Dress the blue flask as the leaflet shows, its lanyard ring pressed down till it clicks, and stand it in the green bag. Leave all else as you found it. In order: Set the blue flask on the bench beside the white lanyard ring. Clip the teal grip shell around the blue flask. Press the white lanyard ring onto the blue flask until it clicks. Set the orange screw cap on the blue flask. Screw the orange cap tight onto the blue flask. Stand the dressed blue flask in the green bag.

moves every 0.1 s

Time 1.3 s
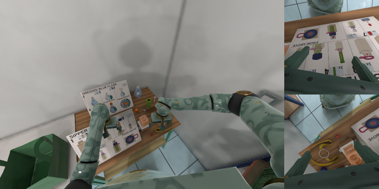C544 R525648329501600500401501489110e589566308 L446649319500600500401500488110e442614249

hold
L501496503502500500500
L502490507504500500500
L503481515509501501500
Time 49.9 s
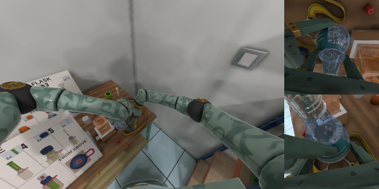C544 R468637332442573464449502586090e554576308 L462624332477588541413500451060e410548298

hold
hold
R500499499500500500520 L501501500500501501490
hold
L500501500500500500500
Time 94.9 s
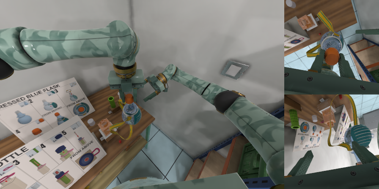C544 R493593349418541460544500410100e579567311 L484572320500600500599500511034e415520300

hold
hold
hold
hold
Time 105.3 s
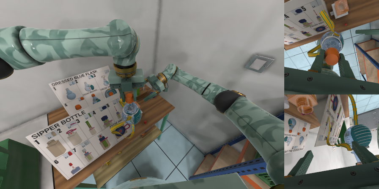C544 R493592349418541460544500410100e579567310 L484572320500600500599500511034e415519299

B493508504
B493508503
B493508503
B494507504
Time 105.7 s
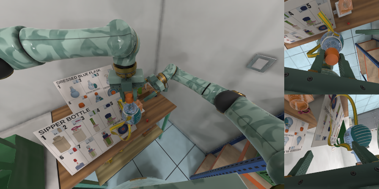C544 R493592349418541460544500410100e579567310 L484572320500600500599500511034e415519299

L499499499 B495506503
B495506503
B495506502
B496504502
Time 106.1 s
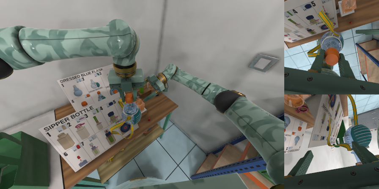C544 R493592349418541460544500410100e579567310 L484572320500600500599500511034e415519299

B498503501
hold
hold
B499501501
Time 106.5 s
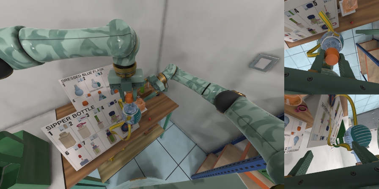C544 R493592349418541460544500410100e579567310 L484572320500600500599500511034e415519299

B497502502
B496504502
B496505502
B495506502
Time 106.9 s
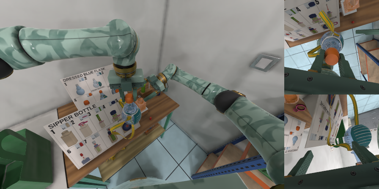C544 R493592349418541460544500410100e579567311 L484571320500600500599500511034e415519299

B495506503
B494507504
B493508504
B493508503
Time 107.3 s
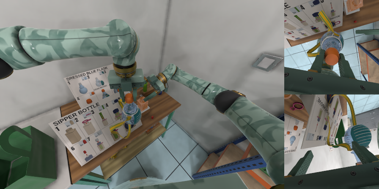C544 R493592349418541460544500410100e578567310 L484572320500600500599500511034e414519298

B493508503
B494508504
B494507504
B494506503
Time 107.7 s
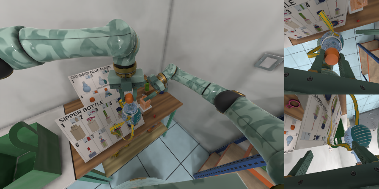C544 R493592349418541460544500410100e578567310 L484572320500600500599500511034e414519299

B495506502
B496505502
B497504502
B498503501
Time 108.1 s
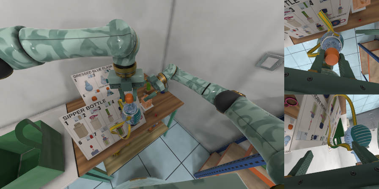C544 R493592349418541460544500410100e579567311 L484572320500600500599500511034e415519299

hold
hold
B499501501
B497503502
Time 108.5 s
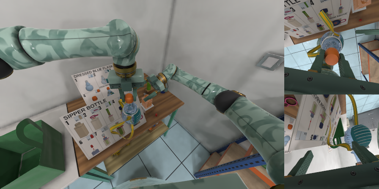C544 R493592349418541460544500410100e578567310 L484572320500600500599500511034e414519299

B496504502
B496505502
B495506503
B494507503
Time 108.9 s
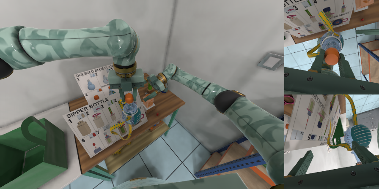C544 R493592349418541460544500410100e579567310 L484572320500600500599500511034e415519299

B494507503
B494507504
B493508504
B493508503
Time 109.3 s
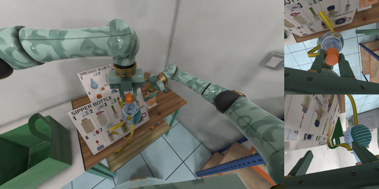C544 R493592349418541460544500410100e579567310 L484572320500600500599500511034e415519299

B493508503
B494507504
B495506503
B495506502
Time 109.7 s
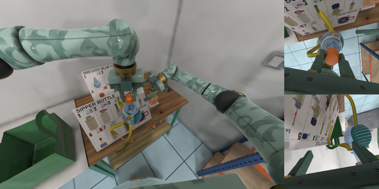C544 R493592349418541460544500410100e579567311 L484572320500600500599500511034e415519299

B496505502
B497503502
B498502501
hold
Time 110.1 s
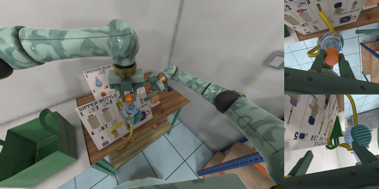C544 R493592349418541460544500410100e579567311 L484572320500600500599500511034e415519299

B499501500
B499502501
B498503502
B496504502
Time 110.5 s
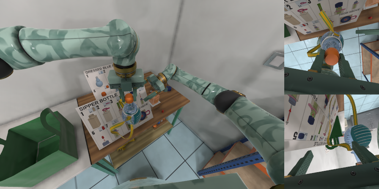C544 R493592349418541460544500410100e579567310 L484572320500600500599500511034e415519299

B495505502
B495506503
B494507503
B494507503
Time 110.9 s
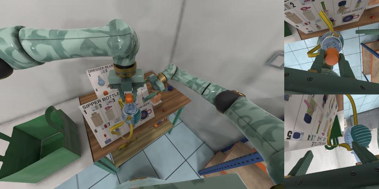C544 R493592349418541460544500410100e579567310 L484572320500600500599500511034e415519299

B494508504
B493508504
B493508503
B493508503
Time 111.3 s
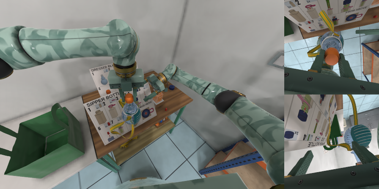C544 R493592349418541460544500410100e579567311 L484572320500600500599500511034e415519299

B494507504
B495506503
B495505502
B496505502
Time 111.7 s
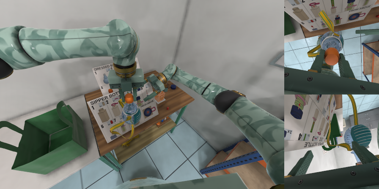C544 R493592349418541460544500410100e579567310 L484572320500600500599500511034e415519299

B497503502
B498502501
hold
hold
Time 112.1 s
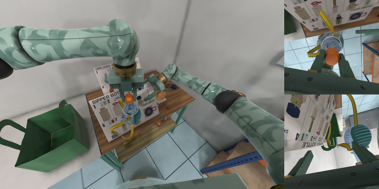C544 R493592349418541460544500410100e579567311 L484572320500600500599500511034e415519299

B499502501
B497503502
B496504502
B496505502
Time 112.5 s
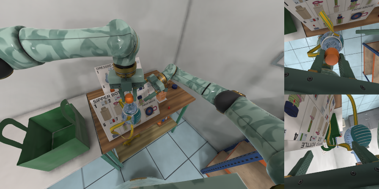C544 R493592349418541460544500410100e579567311 L484572320500600500599500511034e415519299

B495507503
B494507503
B493507503
B493508504
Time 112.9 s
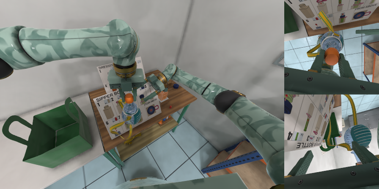C544 R493592349418541460544500410100e579567310 L484572320500600500599500511034e415519299

B493508504
B494508504
B494508504
B494507503
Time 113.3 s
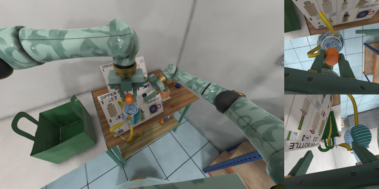C544 R493592349418541460544500410100e579567310 L484572320500600500599500511034e415519299

B494506502
B495505502
B496504502
B498503502
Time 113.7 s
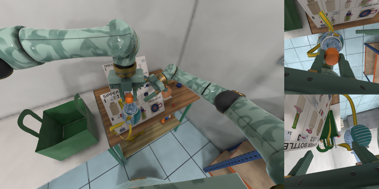C544 R493592349418541460544500410100e579567311 L484572320500600500599500511034e415519299

B499502501
B499501500
B498502501
B497504502
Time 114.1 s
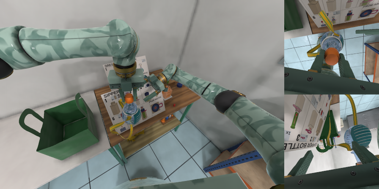C544 R493592349418541460544500410100e578567310 L484572320500600500599500511034e414519299

B495507503
B493509504
B491510505
B490511505
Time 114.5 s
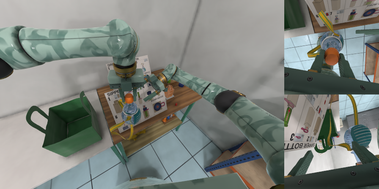C544 R493592349418541460544500410100e579567310 L484572320500600500599500511034e415519299

B489512505
B489512506
B490512506
B491511505
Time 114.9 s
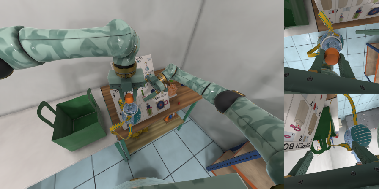C544 R493592349418541460544500410100e579567311 L484572320500600500599500511034e415519299

B492509504
B494507503
B496505502
B498503501
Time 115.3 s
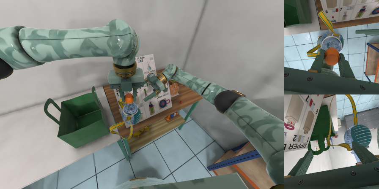C544 R493592349418541460544500410100e579567311 L484571320500600500599500511034e415519299

hold
hold
hold
hold
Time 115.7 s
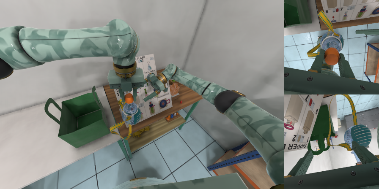C544 R493592349418541460544500410100e579567310 L484572320500600500599500511034e415519299

hold
hold
hold
hold
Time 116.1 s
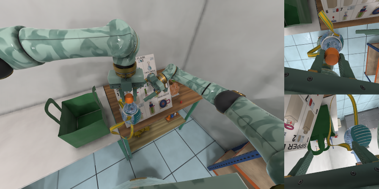C544 R493592349418541460544500410100e579567311 L484572320500600500599500511034e415519299

hold
hold
L494494498501495499500
L487487497502488498500
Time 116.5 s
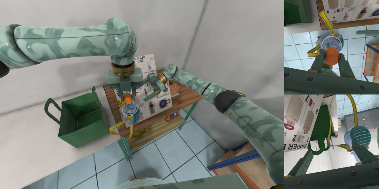C544 R493592349418541460544500410100e579567310 L482570320501600501599499516034e413519298

L475476496503478497500
L464467495504469495500
L458462494504463493500
L455461494503460492500
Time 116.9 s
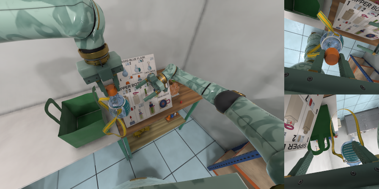C544 R493592349418541460544500410100e579567311 L467556318508599509580488558034e399509288

L452463495502457491500
L449466497501455489500
L447470498501454487500
L445472500500452486500
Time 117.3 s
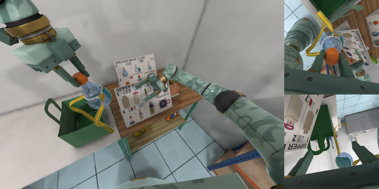C544 R493592349418541460544500410100e579567310 L445543316517597519525477594034e380505268

L444475502498451484500
L444479504497452482500
L444486507496453481500
L444492509495454480500
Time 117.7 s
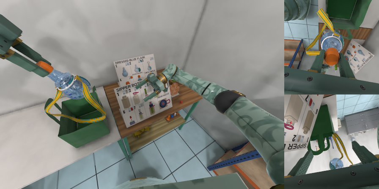C544 R493592349418541460544500410100e579567311 L422535318527592530453485587034e368510250

L448496510495458481500
L454495511495464483500
L464490515496476488500
L474486520498487494500e503493503
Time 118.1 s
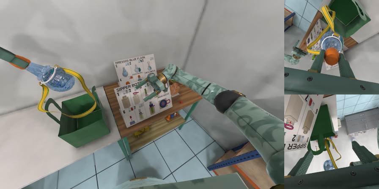C544 R493592349418541460544500410100e579567311 L404532324533587537419506559034e364517243

L482494522499494498500
L488506520
L493513513
L496513505501500500500
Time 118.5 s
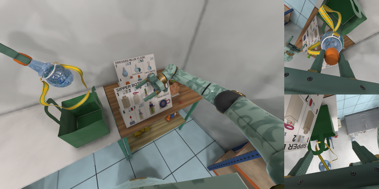C544 R493592349418541460544500410100e579567310 L399535331532587537417507556034e365515246

L499508500
hold
hold
hold
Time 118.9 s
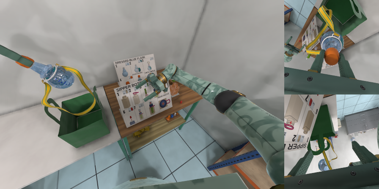C544 R493592349418541460544500410100e579567311 L399536331532587538417506556034e364516246

hold
hold
hold
hold
